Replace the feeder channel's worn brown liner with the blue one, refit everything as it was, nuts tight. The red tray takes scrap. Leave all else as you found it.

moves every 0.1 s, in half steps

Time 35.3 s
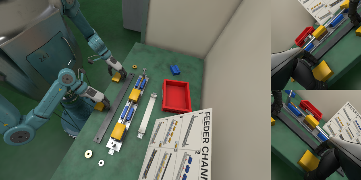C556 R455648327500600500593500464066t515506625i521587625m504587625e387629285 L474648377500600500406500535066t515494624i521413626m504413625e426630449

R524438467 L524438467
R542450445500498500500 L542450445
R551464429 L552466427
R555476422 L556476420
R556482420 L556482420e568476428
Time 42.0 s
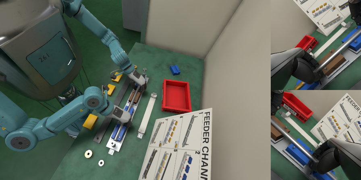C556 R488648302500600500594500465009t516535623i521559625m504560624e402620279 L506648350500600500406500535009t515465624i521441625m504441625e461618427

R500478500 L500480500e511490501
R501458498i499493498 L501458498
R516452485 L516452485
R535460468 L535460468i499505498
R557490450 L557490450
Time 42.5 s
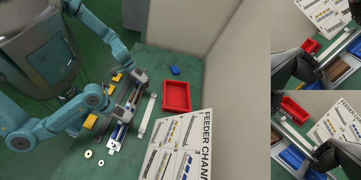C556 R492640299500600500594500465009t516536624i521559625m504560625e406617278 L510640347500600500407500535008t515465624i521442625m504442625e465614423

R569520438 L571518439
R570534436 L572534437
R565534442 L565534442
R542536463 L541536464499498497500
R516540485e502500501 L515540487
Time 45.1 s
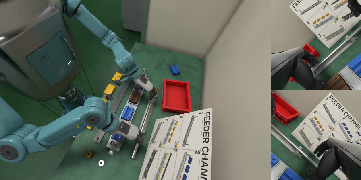C556 R494632282501600500594499465058t515511624i521584625m504583625e406611269 L512640336501600500406501535062t515491624i521414625m504414625e466611412

R433440488 L427516518t500496500i500503500m500503500
R457468493 L455534512i500505500m500505500
R482500496 L482550505t500493500i500507500m500507500
L499540502t500490500i500510500m500510500
L500518500t500489500i500512500m500512500
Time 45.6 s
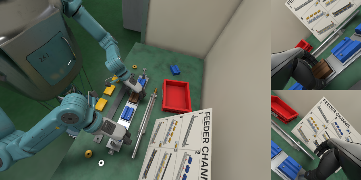C556 R485626280500600500594500465060t515509624i521584625m504584625e401610265 L502648339500600500406500535049t515485624i521421625m504421626e460617417

Lt500497500i500502500m500501500
Lt501492499i500504499m500501499
Lt501484497i500509498m500504498
Lt501483497i500511498m500506498
Lt501482496i500514498m500508498
L500488500m501509498
L503474499t502482496
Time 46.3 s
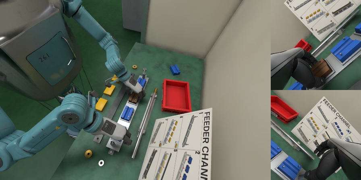C556 R485626280500600500594500465060t515509624i521584625m504584625e401610265 L502648339500600500406500535041t515480624i521424625m504424625e460617416

L521462503
L545458508e531472499
L572466512
L588478515
L594486516
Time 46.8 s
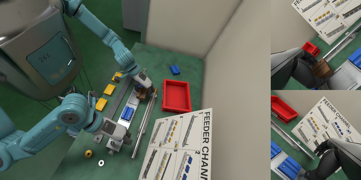C556 R485625280500600500594500465060t515509624i521584625m504584625e401610265 L515639341500600500406500535041t515480624i522425625m505425625e467611416

L596486517
L596486517
R500502500 L596486517
L592488517
L588488515t501481496m500507499
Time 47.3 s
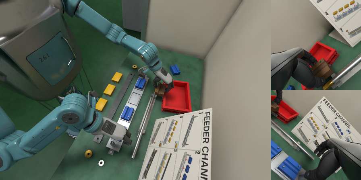C556 R485626280500600500594500465060t515509624i521584625m504584625e401610265 L540636346499600500406499535041t515480624i521425625m505425625e475600412

L570490511
L548494507
L522496504
hold
hold
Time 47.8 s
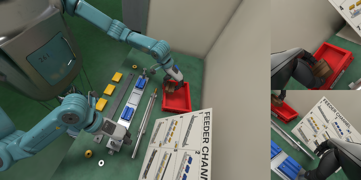C556 R485626280500600500594500465060t515509624i521584625m504584625e401610265 L551635348500600500406500535041t515480624i522425625m505424626e477594408

hold
hold
B508499499
L500500500 B521498499
B531497499
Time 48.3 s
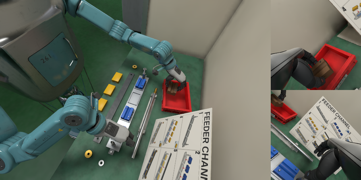C556 R489625277500600500594500465060t515509624i521584625m504584625e404610263 L556634345500600500406500535041t515480624i522425625m505424626e481594406

B529497499
B516498499
R494494504
hold
hold
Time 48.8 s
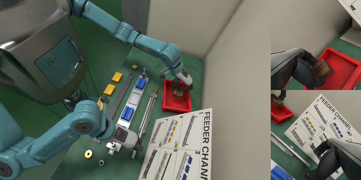C556 R495625274500600500594500465060t515509624i521584625m504584625e411610259 L561635342500600500406500535041t515480624i522425625m505424626e488594402

hold
hold
hold
L500488500
L500484500
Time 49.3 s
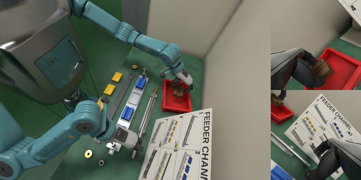C556 R495626274500600500594500465060t515509624i521584625m504584625e411610259 L562634342500600500406500535041t515480624i522425625m505424626e488594402

L500514500
L500554500
L500574500
L500568500
L500548500
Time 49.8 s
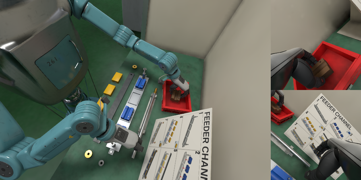C556 R495626274500600500594500465060t515509624i521584625m504584625e411610259 L562647342500600500406500535041t515480624i522425625m505424626e486597401

L500524500
L498512499
L498510499t502485497i499510498m500505498
Lt501495500i500503500m500502500
L500500500t500501500i500499500m500499500
Lt500501500i500499500m500499500
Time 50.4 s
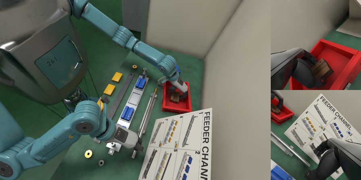C556 R495626274500600500594500465060t515509624i521584625m504584625e411610259 L562650342500600500406500535044t515482624i521424626m504423626e485598400

Lt500501500i500498500m500498500
Lt500502500i500498500m500497500
Lt500506500i500494500m500495500
Lt500506500i500495500
Lt500504500
L500496500
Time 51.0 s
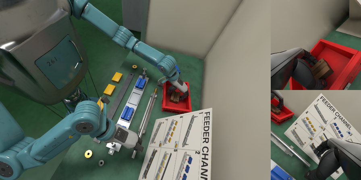C556 R495626274500600500594500465060t515509624i521584625m504584625e411610259 L562650342500600500406500535056t515488624i521418626m504418626e485598400

L500478500
L503458504t500502500i500498500m500498500
L508446520504506497500t500505500i500495500m500495500
L517448544507512494500
L527468568510514494500
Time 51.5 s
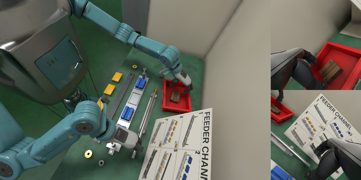C556 R495626274500600500594500465060t515509624i521584625m504584625e411610259 L564639348503600503409502541064t515493624i521413626m504414626e487596405

L536492588512516494500
L539504596512516494500
L540504597512516494500
L539504596512518494500
L539502596510518494500
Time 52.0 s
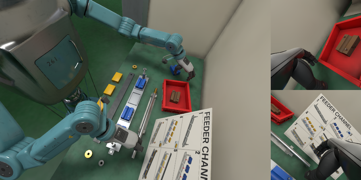C556 R495626274500600500594500465060t515509624i521584625m504584625e411610259 L574639374510599513416501554065t515493624i521413626m504413626e489595419

L539502596510516494500
L536504588510514494500
L527510564509512495500
L515516538506508496500
L506510516
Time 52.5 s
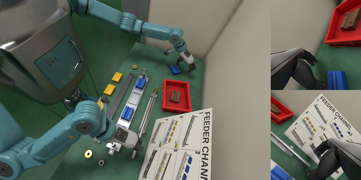C556 R495626274500600500594500465060t515509624i521584625m504584625e411610259 L581642391515597518423500563065t515493624i521413626m504413626e490592426

L502504505
hold
hold
B499500500
B490500500
B477501501
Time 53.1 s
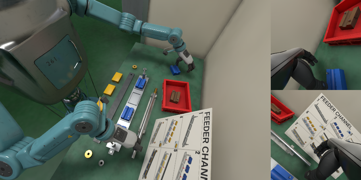C556 R493626275500600500594500465060t515509624i521584625m504584625e410610260 L579643392515597519422500563065t515493624i521413626m504413626e489592427

B467501501
B469500501
B482500501
hold
hold
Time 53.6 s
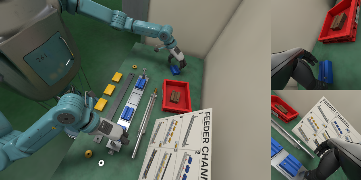C556 R483626279500600500594500465060t515509624i521584625m504584625e399610264 L569642397516597519422501563065t515493624i521413626m504413626e477592432

hold
hold
hold
hold
hold
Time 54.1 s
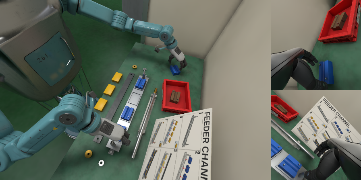C556 R483626279500600500594500465060t515509624i521584625m504584625e399610264 L569642397515597519422500563065t515493624i521413626m504413626e478592431

hold
L503500499497494501500
L505502498496486500500
L507504499493476501500
L508506497492468503500
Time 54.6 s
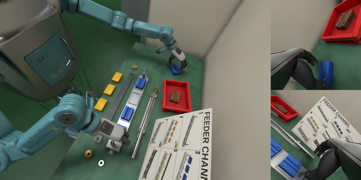C556 R483626279500600500594500465060t515509624i521584625m504584625e399610264 L570643397512598516415502552065t515493624i521413626m504413626e478592430

L510508498490462502500
L509510500490462502500
L504512500489462504500
L502512501489462504500
L502512501490462502500
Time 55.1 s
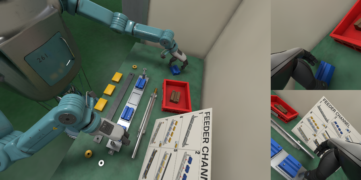C556 R483626279500600500594500465060t515509624i521584625m504584625e399610264 L571645396505599510402503519065t515493624i521413626m504413626e479592424

L502512501490462502500
L502512501490462502500
L502512501490462502500
L500512500490464502500
L499512502492468503500t500497500i500502500m500503500
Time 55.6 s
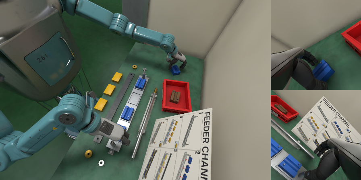C556 R483626279500600500594500465060t515509624i521584625m504584625e399610264 L572649396501600501401501485065t515493624i521413626m504413626e479591418

L500514500495482502500t500495500i500504500m500505500
L500516500t500492500i500507500m500507500
L500514500t500488500i500511500m500511500
Lt500489500i500512500m500512500
Lt500501500i500501500m500501500
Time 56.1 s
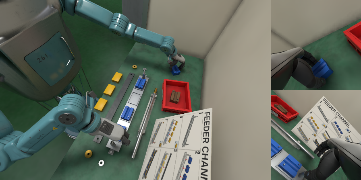C556 R483626279500600500594500465060t515509624i521584625m504584625e399610264 L572651396500600500402500480043t515483625i521425626m504425626e479589414

L500500500t500497499i500501499m500500499
Lt501488497i499505498m500502498
Lt501481496i499511498m500506498
L500498500t501484497
L500488500t501483497i500514498m500509498
L498472499t501482497
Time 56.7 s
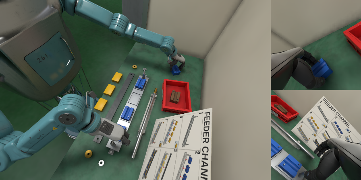C556 R483626279500600500594500465060t515509624i521584625m504584625e399610264 L572651396500600500402500480041t515481624i521425625m504425625e479589415

L490446493500504500500
L477430483500512500500i499512498m500507499
L454440462500516500500
L430464442499518502500e481538540
L417486432499518502500
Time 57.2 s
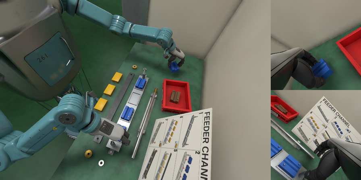C556 R483626279500600500594500465060t515509624i521584625m504584625e399610264 L563637389501600500401501490041t515481624i521426625m504426625e476597426

L414496430499518502500
L412502429501518503500
L413502427501518503500
L412502425499518502500
L413502427499518502500
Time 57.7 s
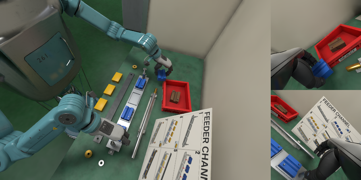C556 R483626279500600500594500465060t515509624i521584625m504584625e399610264 L540637370500600500400500506041t515481624i521426625m504426625e470606427

L414502430499518502500
L415502428500518500500e485518480
L415502428500518500500e485514475
L415502428499518502500e483514470
L414502430501518503500e483516465
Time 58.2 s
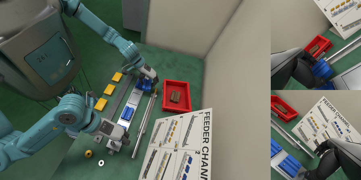C556 R483625279500600500594500465060t515509624i521584625m504584625e399610264 L517638351500600500403501522041t515481624i521426625m504426625e465611421

L417506432502518501500e484516464
L434524444500516500500
L452542462499514502500
L474538481499508502500
L492522494
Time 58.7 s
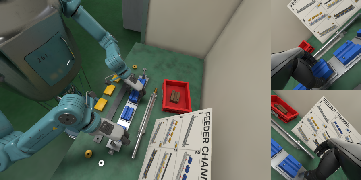C556 R483626279500600500594500465060t515509624i521584625m504584625e399610264 L502644339500600500406500535041t515481624i521426625m504426625e461616415

L500510500
hold
hold
hold
L503500499500504500500t500481496i500512498m500507498
L503504499500506500500
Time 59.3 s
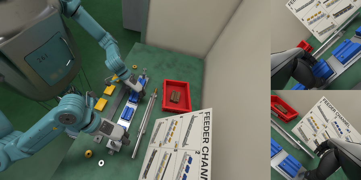C556 R483626279500600500594500465060t515509624i521584625m504584625e399610264 L502646338500600500407500536041t515481624i521426625m504426625e460616416

L502512501
L499520502500502500500
L500514500
hold
hold
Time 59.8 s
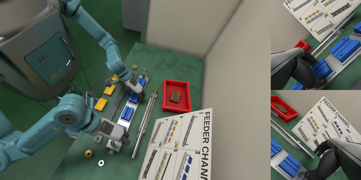C556 R483626279500600500594500465060t515509624i521584625m504584625e399610264 L502648339500600500407500538042t514482624i521426625m504426625e460617417

Lt500490498i500506499m500504499
L500500500t500499500i500500501m500501500
L500498500t500501500i500499500m500499500
R500498500 L500494500t500501500i500498500m500498500
R500492500 L500472500t500502500i500498500m500498500
R504490502t500504500i500497500m500498500 L505452498t501496500i500504500m500502500
R526510506t500510500i500491500m500492500 L526458492t501488499i500509499m500505499
